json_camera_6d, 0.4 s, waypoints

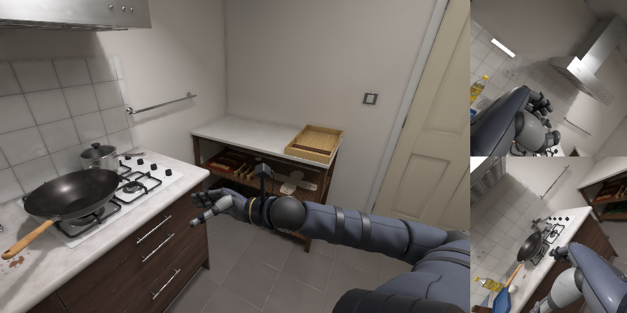R -97 128 541, -96 27 -5, -14 -30 94, 96, tips 15 -12 123, 21 106 124, 4 106 125, -13 107 122, -28 104 102. L -383 27 260, 20 -39 90, 93 35 -5, 36, tips 15 -21 124, 21 -72 125, 4 -73 125, -12 -73 122, -27 -75 109. Base. Head -45 27. Camera 663, 0 -89 -46
{"right": {"position": [-0.097, 0.128, 0.541], "rotation": [-0.244, -0.914, -0.324, -0.135, -0.298, 0.945], "gripper": 0.096, "thumb": [0.015, -0.012, 0.123], "index": [0.021, 0.106, 0.124], "middle": [0.004, 0.106, 0.125], "ring": [-0.013, 0.107, 0.122], "little": [-0.028, 0.104, 0.102]}, "left": {"position": [-0.383, 0.027, 0.260], "rotation": [0.298, -0.852, -0.430, 0.934, 0.354, -0.053], "gripper": 0.036, "thumb": [0.015, -0.021, 0.124], "index": [0.021, -0.072, 0.125], "middle": [0.004, -0.073, 0.125], "ring": [-0.012, -0.073, 0.122], "little": [-0.027, -0.075, 0.109]}, "base": [0.000, 0.000, 0.000], "head": [-0.784, 0.475]}

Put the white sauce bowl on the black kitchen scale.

{"right": {"position": [-0.097, 0.128, 0.541], "rotation": [-0.243, -0.914, -0.325, -0.140, -0.298, 0.944], "gripper": 0.096, "thumb": [0.015, -0.012, 0.123], "index": [0.021, 0.106, 0.124], "middle": [0.004, 0.106, 0.125], "ring": [-0.013, 0.107, 0.122], "little": [-0.028, 0.104, 0.102]}, "left": {"position": [-0.383, 0.028, 0.259], "rotation": [0.298, -0.852, -0.430, 0.934, 0.354, -0.053], "gripper": 0.036, "thumb": [0.015, -0.021, 0.124], "index": [0.021, -0.072, 0.125], "middle": [0.004, -0.073, 0.125], "ring": [-0.012, -0.073, 0.122], "little": [-0.027, -0.075, 0.109]}, "base": [0.017, 0.000, 0.009], "head": [-0.784, 0.475]}
